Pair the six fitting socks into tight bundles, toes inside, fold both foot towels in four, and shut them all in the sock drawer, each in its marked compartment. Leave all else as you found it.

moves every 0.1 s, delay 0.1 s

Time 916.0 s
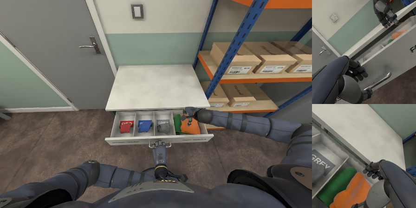C552 R554659342500600501491499600080t515499624i521594625m504594625r488595622l473592608e623584280 L510671295498587550504550413027t515474624i521433625m504432625r488432622l473430609e433629259 E495552

R499519504501509499500
R498517504501508500500e490512506
R499510502501505500500
R500503501
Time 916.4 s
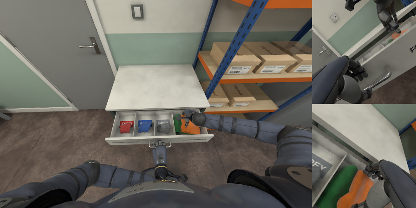C552 R554667344500600502504498600080t515499624i521594625m504594625r488595622l473592608e619589282 L510671295498587550504550413027t515474624i521433625m504432625r488432622l473430609e433629259 E495552

hold
hold
hold
R499502500
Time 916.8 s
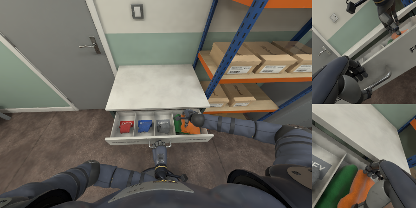C552 R553667344500600502504498600080t515499624i521594625m504594625r488595622l473592608e619589282 L510670295498587550504550413027t515474624i521433625m504432625r488432622l473430609e433629259 E495552

R499504500
R499505500
R500505500
R500505500
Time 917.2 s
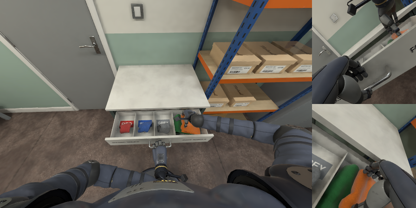C552 R553669344500600502504498600080t515499624i521594625m504594625r488595622l473592608e618590282 L510671295498587550504550413027t515474624i521433625m504432625r488432622l473430609e433629259 E495552

R499505500
R499506500
R499506500
R499506500
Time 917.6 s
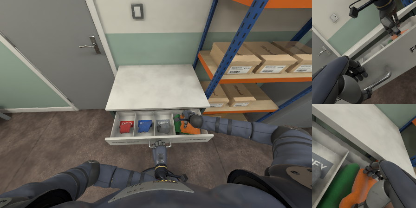C552 R553672344500600502504498600080t515499624i521594625m504594625r488595622l473592608e617592282 L510671295498587550504550413027t515474624i521433625m504432625r488432622l473430609e433629259 E495552

R500505500
R500505500
R499505500
R499506500
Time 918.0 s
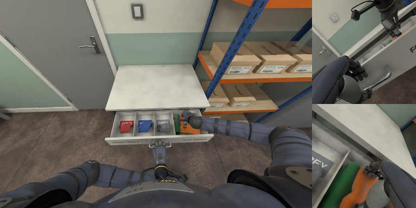C552 R553674344500600502504498600080t515499624i521594625m504594625r488595622l473592608e617593282 L510671295498587550504550413027t515474624i521433625m504432625r488432622l473430609e433629259 E495552

R500506500
R499506500
R499505500
R500505500m500501500
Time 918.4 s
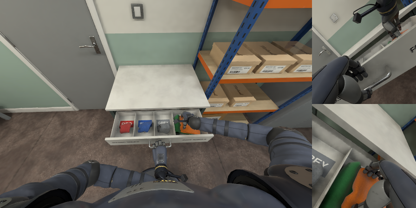C552 R552676344500600502504498600080t515499624i521594625m504594625r488595622l473592608e616594282 L510671295498587550504550413027t515474624i521433625m504432625r488432622l473430609e433629259 E495552

R500504500
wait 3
Rm501501500
hold
hold
Rt501500501
Ri500500501
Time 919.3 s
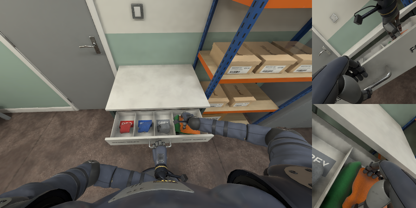C552 R552677344500600502504498600080t515499625i521595625m504594625r488595622l473592608e615595282 L510670295498587550504550414027t515474624i521433625m504432625r488432622l473430609e433629259 E495552

hold
hold
Rt500504500i500497500m500498500r500495500l499499501
Rt500515501i500492500m500495500
Rt501525500i500487501m500493500
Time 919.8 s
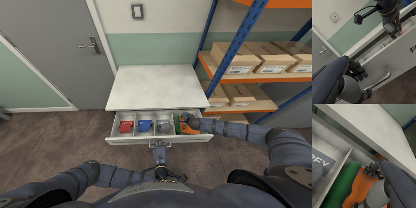C552 R552677344500600502504498600076t515502625i521593626m505593625r488592622l472592608e615595282 L510670295498587550504550414027t515474624i521433625m504432625r488432622l473430609e433629259 E495552

Rt501520499i500489500m500493500r500497500l500498501
Rt500508499i500495500r500495500l500496501
Rt500507497i500490498m500488499r500489500l500489501
Rt500503498r500486500l500487500
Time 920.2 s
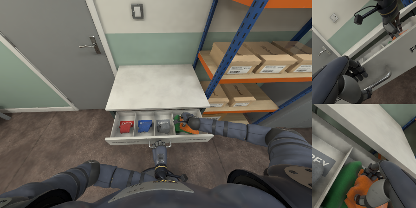C552 R552677344500600502504498600048t516521625i521582626m505586625r488586622l472587610e615595282 L510670295498587550504550413027t515474624i521433625m504432625r488432622l473430609e433629259 E495552

Rm500490500r500488500l500489499
Ri500496500m500494500r500491500l500494499
Rt499500500i500498500l500496500
Rt499500500r500496500
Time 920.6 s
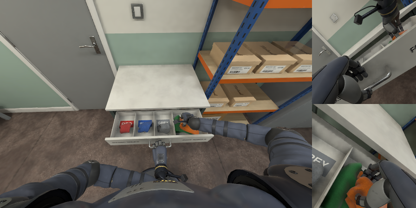C552 R552677344500600502504498600038t516522623i521574625m504576625r488572622l472574609e615595282 L510670295498587550504550413027t515474624i521433625m504432625r488432622l473430609e433629259 E495552

Rt499500500l500498500
Rt500500501i500500501r500499500
Rt500492501i500508501m499506501r500508501l500508500
Rt500481501i500519501m499517501r500520501l499521499
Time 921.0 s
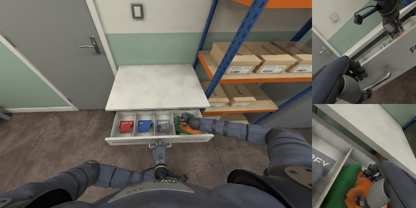C552 R552677344500600502504498600043t515518625i521575626m504577625r488572622l472574610e615595282 L510670295498587550504550413027t515474624i521433625m504432625r488432622l473430609e433629259 E495552

Rt500477500i500523500m500521501r500525499l499523497
Rt500481499i500519499m500519499r500520499l501517495
Rt500487498i500512498m500513498r500511499
Rt500495499i500506498m500508498
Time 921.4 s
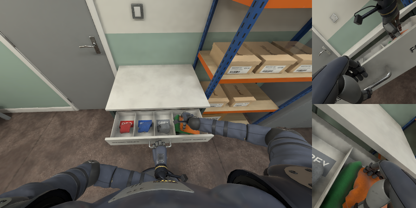C552 R552677344500600502504498600093t515493624i521601625m504601625r488599622l472598605e615595282 L510670295498587550504550413027t515474624i521433625m504432625r488432622l473430609e433629259 E495552

Rt500501500
hold
Ri500499500m501500500
Ri500497501m501499500
Ri500496501m500498501
Rm500497501
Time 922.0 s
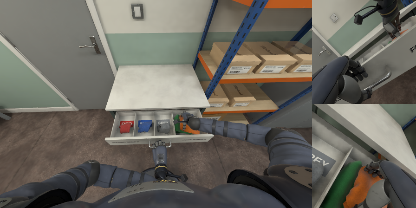C552 R552677344500600502504498600092t515494624i521600625m504602625r488600622l473599605e615595282 L510670295498587550504550413027t515474624i521433625m504432625r488432622l473430609e433629259 E495552

Ri500497501m500497501
Rm500497501
hold
Ri499499500m500498500
hold
hold
Rm500499500
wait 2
R500501499t500495499i500505499m500505500r500505500l499504498
R500501498t500494499i500508498m500508500r500507500l499505497
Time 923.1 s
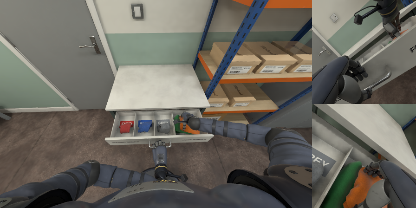C552 R552677344500600502504498600093t515493624i521600625m504601625r488601622l472600605e615595282 L510670295498587550504550413027t515474624i521433625m504432625r488432622l473430609e433629259 E495552

R500501497i500507498m500508500
R500501498i500504499
R500501498i500501500m500503500
R500501498i500499501
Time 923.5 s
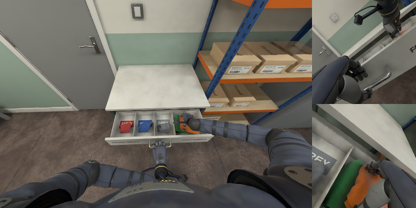C552 R552678343500600502504498600096t515488623i521607623m504608625r488607622l472601604e616595282 L510670295498587550504550413027t515474624i521433625m504432625r488432622l473430609e433629259 E495552

R500501498m500501500
R500501498
R500501497m500499500
hold
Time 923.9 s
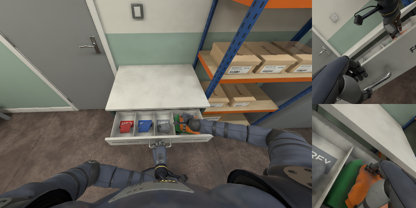C552 R552678342500600502504498600096t515488623i521606624m504609625r488607622l472601604e616595281 L510671295498587550504550413027t515474624i521433625m504432625r488432622l473430609e433629259 E495552

R500501498m501498500
hold
Rm500498500
Rm500498500
Rm500498500
Rm500497500
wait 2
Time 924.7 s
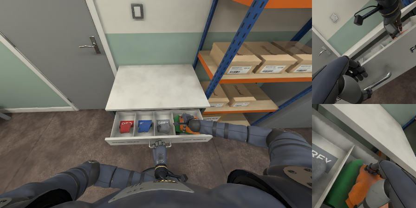C552 R552678341500600502504498600096t515488623i521605624m504607625r488607622l472601604e616595281 L510671295498587550504550413027t515474624i521433625m504432625r488432622l473430609e433629259 E495552

R499496500
R499492500
R500490500i501502500
R500489500i500501500m500499501
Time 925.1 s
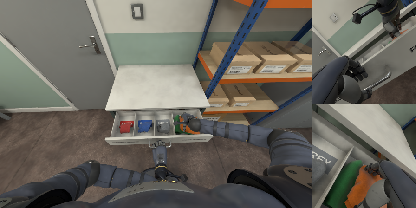C552 R552675341500600502504498600096t515488623i521605624m504605625r488607622l472601604e617594281 L510671295498587550504550413027t515474624i521433625m504432625r488432622l473430609e433629259 E495552

R500488501m500500501
R500487501m500501500e503492503
R500487500e503491503
R500487500
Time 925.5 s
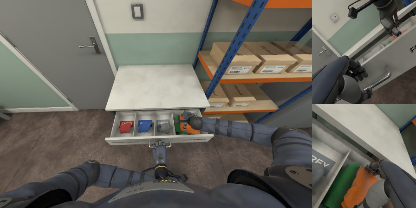C552 R552670341500600502504498600096t515488623i521606624m504606625r488607622l472601604e618591282 L510671295498587550504550413027t515474624i521433625m504432625r488432622l473430609e433629259 E495552

R500487500
R500487500
R500488500
R500488500
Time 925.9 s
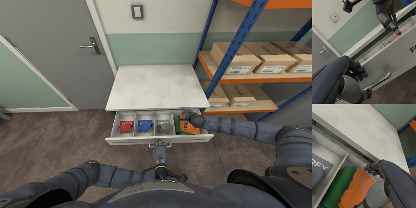C552 R552665341500600502504498600096t515488623i521606624m504606625r488607622l472601604e620589281 L510671295498587550504550413027t515474624i521433625m504432625r488432622l473430609e433629259 E495552

R500489500
R500491500
R500495500
hold
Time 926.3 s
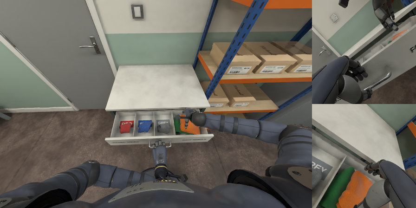C552 R552661341500600502504498600096t515488623i521606624m504606625r488607622l472601604e621588281 L510671295498587550504550413027t515474624i521433625m504432625r488432622l473430609e433629259 E495552

hold
R500500500
R500498499 L500501500
R501495499 L500502501
R501494499 Le498502496
R501495498500499500500 L500501501
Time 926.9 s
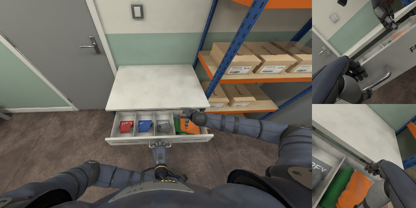C552 R553659341500600502504498600096t515488623i521606624m504606625r488607622l472601604e621587281 L510671295498587550504550414027t515474624i521433625m504432625r488432622l473430609e433629259 E495552

R501495498 L499502501
R502494499 Le499501497
R502495499501499500500 L500501501
R502495498 L500502501
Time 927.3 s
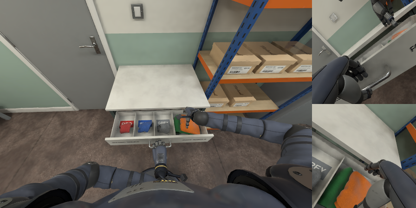C552 R553657341500600502503498600096t515488623i521606624m504606625r488607622l472601604e623585280 L510672296498587550504550413027t515474624i521433625m504432625r488432622l473430609e433630257 E495552

R502495498 L500502501e499501496
R502494499 L500502501e499501495
R501494499500499500500
R501495499 L500501501
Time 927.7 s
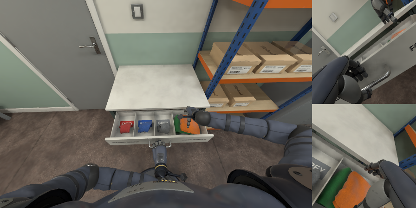C552 R554655340500600503502497600096t515488623i521606624m504606625r488607622l472601604e624584279 L510673296498587550504550413027t515474624i521433625m504432625r488432622l473430609e432630256 E495552

R502495499 L500501501
R502495498500499500500 L500501501
R502495498 L500501501
R502494498 L500502501
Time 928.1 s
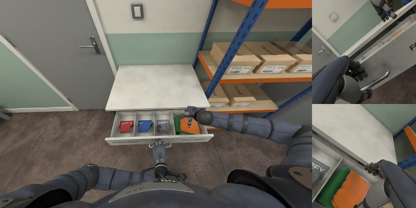C552 R555653339500600503501497600096t515488623i521606624m504606625r488607622l472601604e625582278 L510673297498587550504550413027t515474624i521433625m504432625r488432622l473430609e432630256 E495552

R502494499501499500500
R502495499 L500501501
R502496498 L499501501
R502495498 L499502501
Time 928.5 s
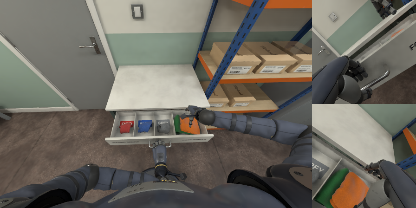C552 R556650339500600504500496600096t515488623i521606624m504606625r488607622l472601604e626580277 L510674297498587550504550413027t515474624i521433625m504432625r488432622l473430609e433630256 E495552

R502495498500499500500
R503495498 L500501501
R503495499 L500501501
R502495499500499500500 L500501501
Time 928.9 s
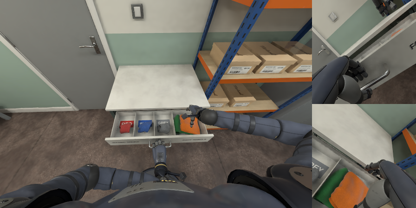C552 R557648338500600504499496600096t515488623i521606624m504606625r488607622l472601604e628579276 L510675298498587550504550413027t515474624i521433625m504432625r488432622l473430609e433630256 E495552

R502495498 L500501501
R502495498 L500501501
R502495499501499500500 L500501500
R503495499 L500501500
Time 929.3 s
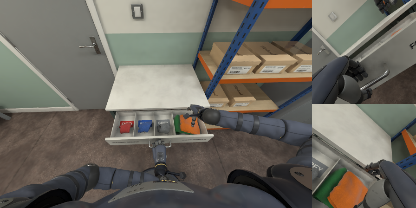C552 R558646337500600505498495600096t515488623i521606624m504606625r488607622l472601604e629577275 L510675298498587550504550414027t515474624i521433625m504432625r488432622l473430609e433630256 E495552

R503495499 L500502501
R503495499
R502495498500499500500 L500501500
R502495498 L500501500
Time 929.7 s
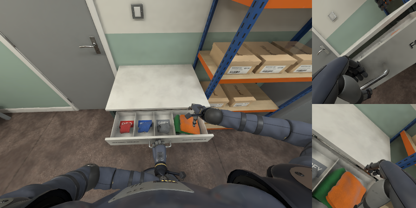C552 R559644337500600505497495600096t515488623i521606624m504606625r488607622l472601604e630575273 L510676298498587550504550413027t515474624i521433625m504432625r488432622l473430609e433630256 E495552

R503495499 L500501501
R503495499 L500501501
R503496498501499500500 L500501501
R503496498
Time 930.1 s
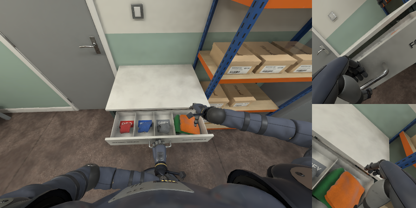C552 R560642336500600505496495600096t515488623i521606624m504606625r488607622l472601604e631573272 L510676299498587550504550413027t515474624i521433625m504432625r488432622l473430609e433630256 E495552

R503496498 L499501500
R503495499
R503495499500499500500 L500502501
R503495498
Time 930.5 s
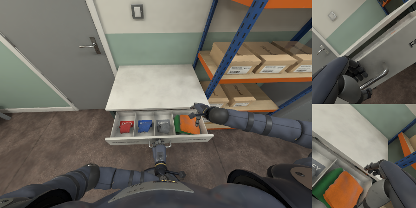C552 R562640336500600506495494600096t515488623i521606624m504606625r488607622l472601604e632572270 L510677299498587550504550413027t515474624i521433625m504432625r488432622l473430609e433630256 E495552

R503496498 L500501501
R503496498
R503496499500499500500
R504495499 L500501500
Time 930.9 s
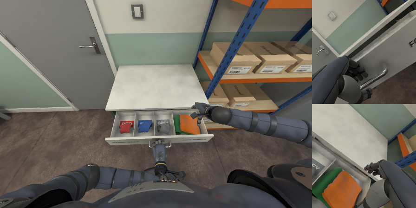C552 R563638335500600506494494600096t515488623i521606624m504606625r488607622l472601604e633570269 L510677299498587550504550413027t515474624i521433625m504432625r488432622l473430609e433630256 E495552

R504495499 L500501501
R503496498501500500500 L500501501
R503496498
R504496499500499500500 L500501500
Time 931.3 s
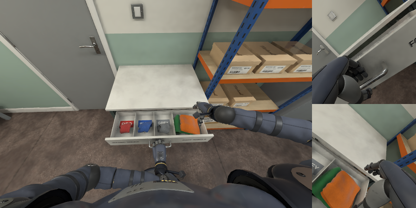C552 R565636334500600507494493600096t515488623i521606624m504606625r488607622l472601604e634568267 L510678299498587550504550413027t515474624i521433625m504432625r488432622l473430609e433630256 E495552

R504495499500499500500 L500501500
R504495498 L500501500
R503496498 L500501501
R503496499501499500500
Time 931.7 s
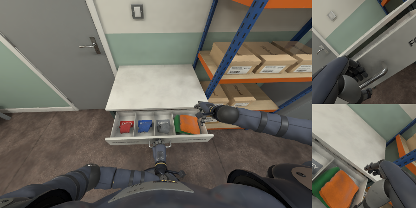C552 R566634334500600507493493600096t515488623i521606624m504606625r488607622l472601604e636565265 L510678300498587550504550413027t515474624i521433625m504432625r488432622l473430609e433630256 E495552

R504496499
R504496499 L499501500
R504496498
R504496498 L500501501
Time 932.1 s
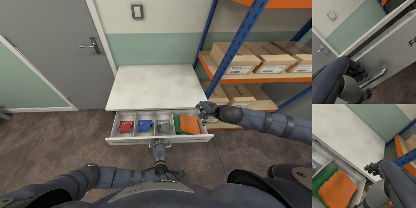C552 R568632333500600508492492599096t515488623i521606624m504606625r488607622l472601604e636563263 L510678300498587550504550413027t515474624i521433625m504432625r488432622l473430609e433630256 E495552

R504496499 L500501501
R504496499500499500500
R504496498 L500501500
R504496498
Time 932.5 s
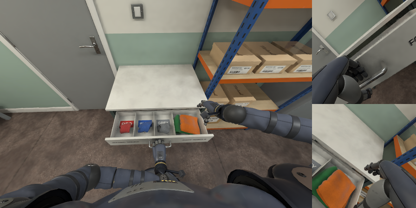C552 R570631332500600508491492599096t515488623i521606624m504606625r488607622l472601604e637561260 L510679300498587550504550413027t515474624i521433625m504432625r488432622l473430609e433630256 E495552

R504496499501499500500 L500500500
R504496499 L500500501
R504497499 L500501501
R504497499
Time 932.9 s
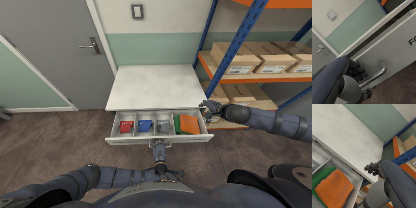C552 R572629332499600509490491599096t515488623i521606624m504606625r488607622l472601604e638559258 L510679300498587550504550413027t515474624i521433625m504432625r488432622l473430609e433630256 E495552

R504496499
R504496498
R504497498501499500500 L500501500
R504497499
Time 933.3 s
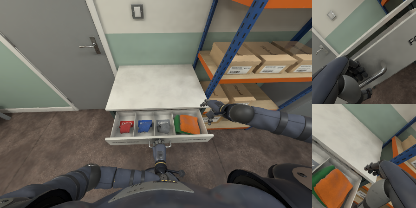C552 R574628331499600509490491599096t515488623i521606624m504606625r488607622l472601604e639557256 L510679300498587550504550414026t515474624i521433625m504433625r488432622l473430609e434630256 E495552

R504497499 L499501501
R504496499
R504496498
R505497498500499500500 Lm500499501
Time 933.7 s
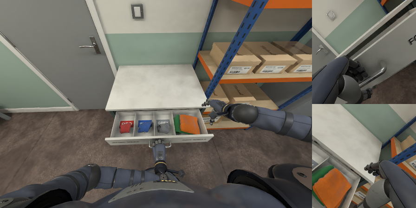C552 R575626331499600510489490599096t515488623i521606624m504606625r488607622l472601604e639555254 L510680300498587550504550413026t515474624i521433625m504433625r488432622l473430609e433630256 E495552

R505497499 L500501501m500498501
R504497499
R504497499
R504497499
